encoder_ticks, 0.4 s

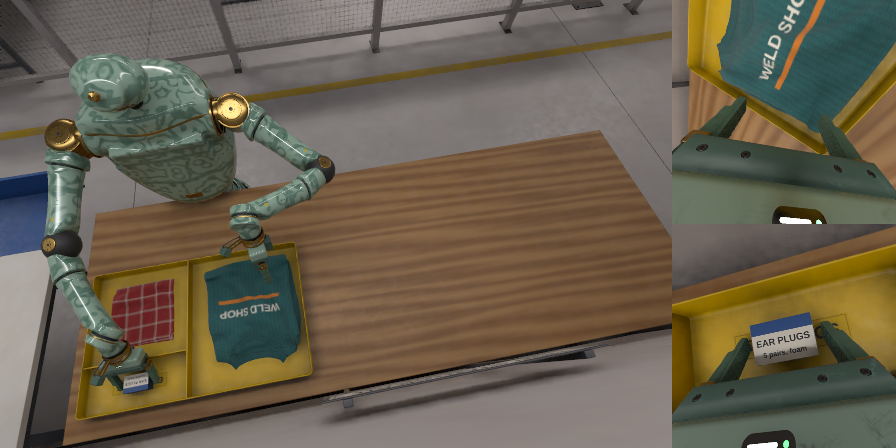R joints 80 17 -85 42 71 -53 -128, 752 -206 23, 58 0 -81, -1 -100 -2, 98. L joints 68 51 -57 120 96 -118 18, 509 240 148, 37 2 -93, -91 -18 -37, 100. Torso joints 289. Base. Camera 867 420 1137, -42 6 -91, 20 98 -3
2960,2238,1079,2528,2857,1449,590,98,2820,2624,1402,3409,3143,711,2251,100,289,0,0,2048

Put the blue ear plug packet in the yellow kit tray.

2966,2251,1080,2554,2857,1433,606,99,2821,2624,1401,3409,3143,710,2252,100,289,0,0,2048
